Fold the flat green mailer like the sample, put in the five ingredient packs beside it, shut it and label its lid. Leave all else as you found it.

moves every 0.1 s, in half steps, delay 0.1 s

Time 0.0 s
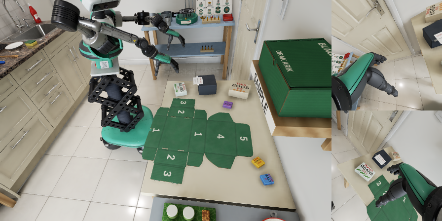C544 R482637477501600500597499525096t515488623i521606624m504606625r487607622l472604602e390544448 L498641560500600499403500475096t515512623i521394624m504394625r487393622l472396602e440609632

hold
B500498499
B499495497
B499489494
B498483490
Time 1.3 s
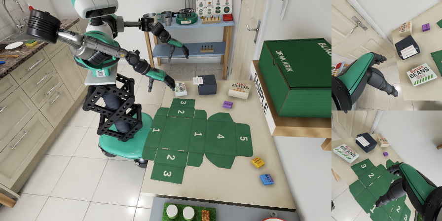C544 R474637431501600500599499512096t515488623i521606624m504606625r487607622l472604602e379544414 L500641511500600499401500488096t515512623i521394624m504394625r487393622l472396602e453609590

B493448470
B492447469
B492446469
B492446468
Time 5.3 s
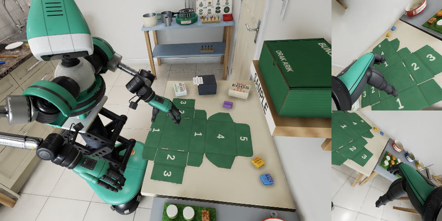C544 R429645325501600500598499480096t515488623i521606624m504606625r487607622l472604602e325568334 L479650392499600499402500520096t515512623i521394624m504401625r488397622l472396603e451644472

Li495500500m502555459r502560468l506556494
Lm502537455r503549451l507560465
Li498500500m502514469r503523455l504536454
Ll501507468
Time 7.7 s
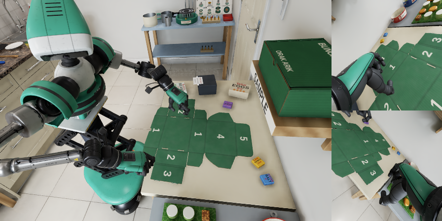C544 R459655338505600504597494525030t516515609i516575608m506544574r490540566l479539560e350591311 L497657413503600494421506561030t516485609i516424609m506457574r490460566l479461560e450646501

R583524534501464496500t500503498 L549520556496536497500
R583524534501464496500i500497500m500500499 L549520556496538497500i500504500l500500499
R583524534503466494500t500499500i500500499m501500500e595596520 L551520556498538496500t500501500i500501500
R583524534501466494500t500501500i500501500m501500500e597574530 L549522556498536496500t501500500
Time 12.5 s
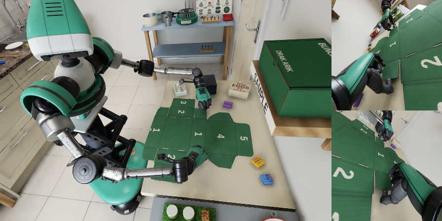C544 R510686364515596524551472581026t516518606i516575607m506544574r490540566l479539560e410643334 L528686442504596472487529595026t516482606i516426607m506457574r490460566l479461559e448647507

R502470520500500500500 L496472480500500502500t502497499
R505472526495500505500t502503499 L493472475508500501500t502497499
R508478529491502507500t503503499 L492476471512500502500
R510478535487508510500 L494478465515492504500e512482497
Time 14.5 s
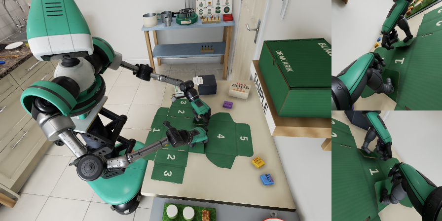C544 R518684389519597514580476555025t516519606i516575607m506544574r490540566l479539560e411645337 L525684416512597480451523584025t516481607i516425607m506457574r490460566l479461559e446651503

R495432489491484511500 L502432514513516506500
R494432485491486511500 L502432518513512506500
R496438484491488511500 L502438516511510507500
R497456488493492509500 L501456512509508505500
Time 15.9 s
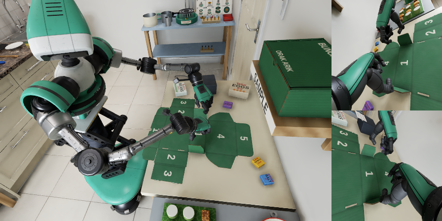C544 R517666385508599507573489567025t516519606i516575607m506544574r490540566l479539560e418634336 L525665421504599491462510592025t516481607i516425607m506457574r490460566l479461559e454639501

hold
Lt501500501i500499502m500500501
Lt501504508i500493510m500499511
Lt503514516i501481517m499489532
Lt499524515i505474513m499461546
Lt499525507i507480505m501441536
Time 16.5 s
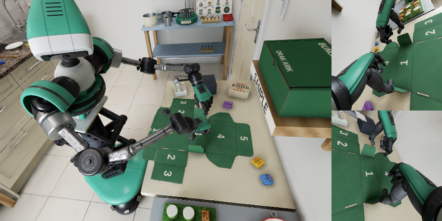C544 R517666385508599507573489567025t516519606i516575607m506544574r490540566l479539560e418634336 L525665421504599491462510592045t518491620i516410623m505452599r490460566l479461559e454639501

Li506491500m501456516
Lt499507499i503497499m501475501
Lt499503500m501490500
hold
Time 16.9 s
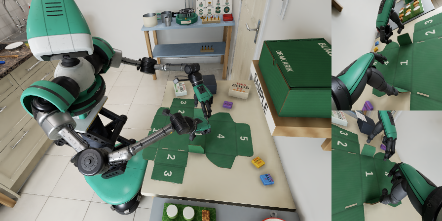C544 R517666385508599507573489567025t516519606i516575607m506544574r490540566l479539560e418634336 L525665421504599491462510592096t516511623i523396624m506400625r490460566l479461559e454639501

Li500499500m500497500
R498498500 Lt500498501i500502502m500501500
R469498512498502502500 L492492497500504502500t499493502i500512502m500507500
R427498531497504504500 L481482494500510504500t499488501i500516501m500512500
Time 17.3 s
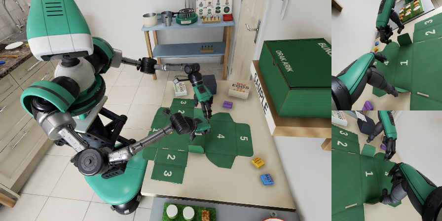C544 R516665385508599507573489567025t516519606i516575607m506544574r490540566l479539560e417635335 L525665421504599491462510592096t516511623i523395625m506395625r490460566l479461559e454639501

R400498541495506507500 L471484494501514508500t500488501m500512500
R395496543495508507500e455500459 L465498492503518510500t500490500i500508500m500512500
R397496543497508506500 L463510491503520512500t500491500i500505500m500510500
R397498545497506506500 L461514491503520512500t500497500i500505500m500505500
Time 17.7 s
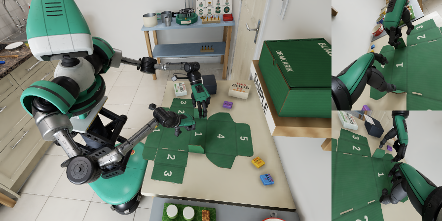C544 R498665392505600504576494564025t516519606i516575607m506544574r490540566l479539560e409636328 L519663420498600492471507595073t515498625i523411625m506409625r490460566l479461559e455639501

R399498545497508504500 L461514491501520512500t500497500m500503500
R403502546497512504500 L461514491501520512500t500498500
R412510553500520500500 L463514491503518512500
R425518560501528494500 L465516490503518510500t500501500i500501500m500501500
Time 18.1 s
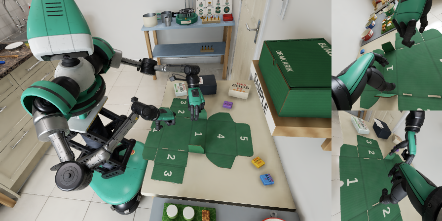C544 R477665401502600501581498559025t516519606i516575607m506544574r490540566l479539560e402637324 L510667418489599494485504599063t515493625i523416625m506415625r490460566l479461559e454640499

R440526566504540487500 L467518492501516510500t500495500i500504500m500504500r500500499l500500499
R453536572508550483500 L473522495501514508500t500499500i501500500m500501500r499500500l500500501
R461542573511552474500 L481528496503510506500t500497500i500501500m500502500l500500501e500502496
R464548569510550468500 L488532498502506504500t500501500i500498500m500498500r500500501
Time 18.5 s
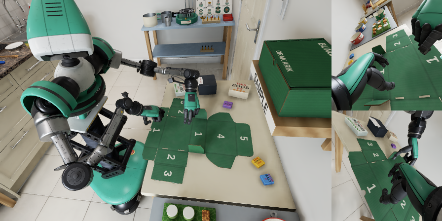C544 R463672417513599502595487529025t516519606i516575607m506544574r490540566l479539560e401651333 L503671416481598498498501600058t515490625i524417625m506417625r490460566l479461559e454641496

R470558548509542461500e474564554 L492534499500504502500
R475570525508528451500e455544526 L496538499
R485574508504514453500e452528504 L500538498
R492570499501504464500e462516499 L500540498
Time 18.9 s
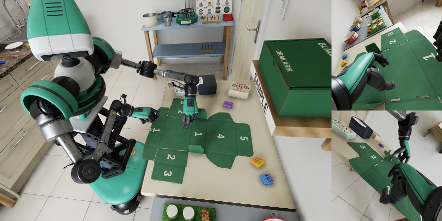C544 R458684426539592501592461503025t516519606i516575607m506544574r490540566l479539560e396660340 L501678416480598499500501600060t515491625i524416625m506416625r490460566l479461560e453643496

R500546496499500478500 L500536500
R500520498 L500530502
L500528502
L498528502
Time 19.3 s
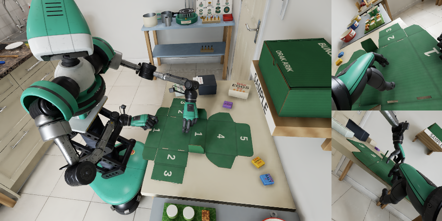C544 R457694426554584501584446501025t516519606i516575607m506544574r490540566l479539560e390663340 L501686415480598499500501600059t515491625i524416625m507416625r490460566l479461560e452645495

L499528504
Lt500500499
hold
Lt500499500m499498502
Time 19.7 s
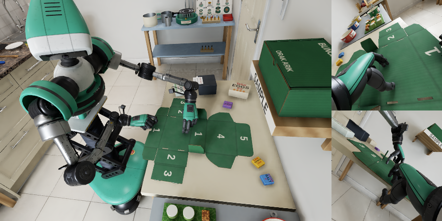C544 R457694426554584501584446502025t516519606i516575607m506544574r490540566l479539560e390663340 L501686415481598498500502600060t515492624i524416625m507417624r490460566l479461560e452645495

Lm499497503
Lt499498501m498497503
R504500500
R508500499 Lm498496503
Lt500498500
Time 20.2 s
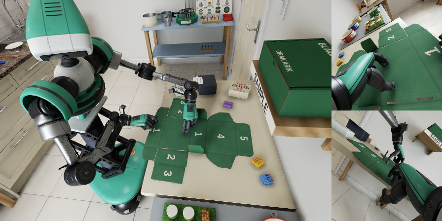C544 R457693426554584501584446502025t516519606i516575607m506544574r490540566l479539560e390663340 L501686415481598498500502600060t515492625i524416625m506417624r490460566l479461560e451645495

Lt500497500
Lm498495503
hold
R508502499
R527506493501500496500 L500526504m498494503
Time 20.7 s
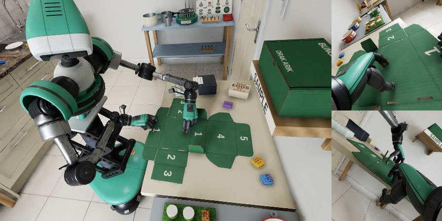C544 R458693426554584501584446502025t516519606i516575607m506544574r490540566l479539560e391663340 L501686415481598497501503600060t515491624i524416625m506417625r490460566l479461560e451645495

R543504487 L500524504
R543492487500500500500 L500522504t500497500
R533478490499500506500
R525464493500500512500e524486495
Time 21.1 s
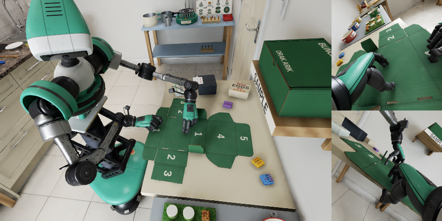C544 R465693423555583501583445501025t516519606i516575607m506544574r490540566l479539560e392661340 L501686415481598497501503600060t515491624i524416625m506417625r490460566l479461560e451646495

R522454495500502514500e528484497 Lm499493503
R524450495500502512500t500501499e528484500
R530452494500500512500t500502499
R539458491500500512500t500503498
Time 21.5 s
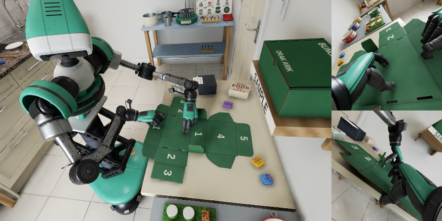C544 R468684423547588501588453501027t517517607i516575607m506544574r490540566l479539560e397658339 L501685415482598498500502600059t515490624i524416625m506416626r490460566l479461560e451645495

R547464490500500512500
R553472487499500510500t499504498 L498528502
R555478487
R555486487501502494500t499504499 Lm499493502
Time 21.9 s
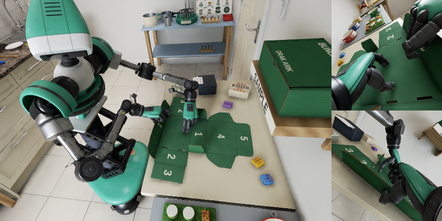C544 R478677421540592501592460502026t518518607i516575607m506544574r490540566l479539560e404655340 L501685415482598498500502600059t515490624i524416625m506416626r490460566l479461560e451645495

R553494485501504480500e506496497
R550504484499506464500e494504497
R547514486500506456500e484512500 Lt500501500
R539522489501504460500t499503499 Lt500502500
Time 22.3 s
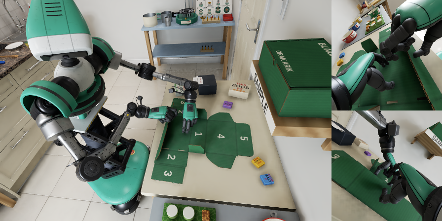C544 R488676418560580499580440499024t517520606i516575607m506544574r490540566l479539560e403655340 L501686415481598497500503600057t515489624i524416625m506416625r490460566l479461560e451646495

R531528490500502468500 Lm499492502
R523526493499502478500 Lt500502500
R519526494499502488500t499500500
R517522494t500498501
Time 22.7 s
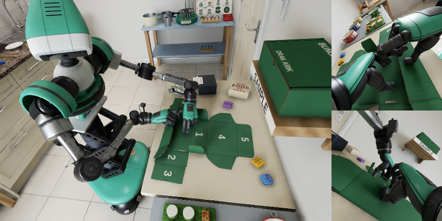C544 R492678418572569498569428498021t517523604i516575607m506544574r490540566l479539560e401658341 L502686415482598497500503600060t515490624i524416625m504414625r490460566l479461560e451646495

R511516493499502504500t500497502 Lm501495502
R501506494501506520500t500496502 Lm502496502
R487494496501506538500t500495503
R470486500503504552500t499494503e522484499 Lm502496502
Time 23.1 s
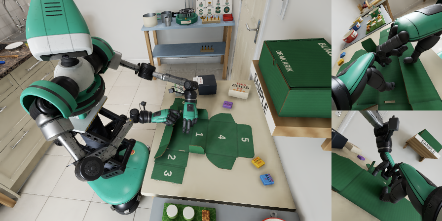C544 R490678417561579497579439495022t517522605i516575607m506544574r490540566l479539560e402658342 L502686415482598496499503600061t516491624i524416625m505414625r490460566l479461560e451646495

R454480500503500556500t500495502 Lm502496502
R445482495501496554500t499497501 Lt499499500
R442486485500492546500 Lm502497503
R446482471500490530500 Lt498499500
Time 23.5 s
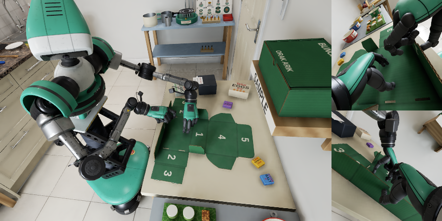C544 R478675416528596499596472497027t517517607i516575607m506544574r490540566l479539560e405654340 L502686415482598497499503600061t516491624i524416625m506414625r490460566l479461560e451646495

R452476458500490518500t500501499
R458476455500490514500t500502499
R465480462500492512500 Lm501497502
R477488475499494508500e484478470
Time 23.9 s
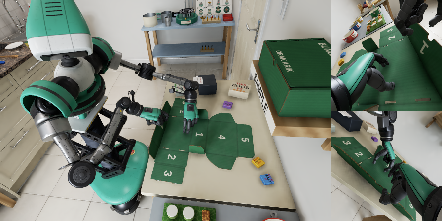C544 R468670408517598501598483504026t516518606i516575607m506544574r490540566l479539560e399649331 L502686415482598496499504600060t515491624i524416625m506415625r490460566l479461560e451646495

R488494487
R497498494
Lm502498502
hold
